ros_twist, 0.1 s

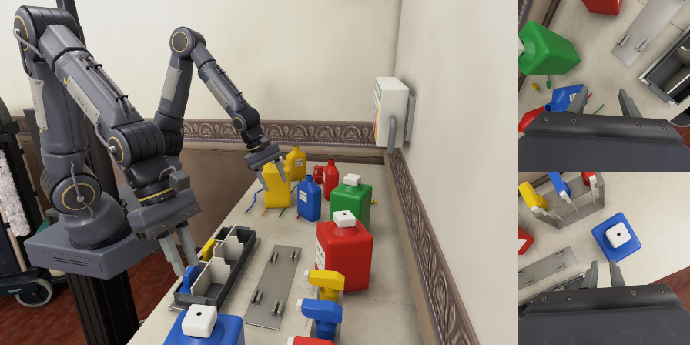R 438 -341 252, 35 -13 -93, -35 -94 0, 20. L 469 184 192, 40 -3 -92, -78 -54 -32, 56. Base. Camera 707 -747 593, -28 89 -35, 96 28 -4

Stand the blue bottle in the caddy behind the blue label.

right_twist: {linear: {x: 0.000, y: 0.000, z: 0.000}, angular: {x: 0.00, y: 0.00, z: 0.00}}
right_gripper: {position: 0.020}
left_twist: {linear: {x: 0.090, y: 0.146, z: 0.005}, angular: {x: -0.50, y: 0.02, z: 1.11}}
left_gripper: {position: 0.056}
cmd_vel: {linear: {x: 0.000, y: 0.000}, angular: {z: 0.00}}
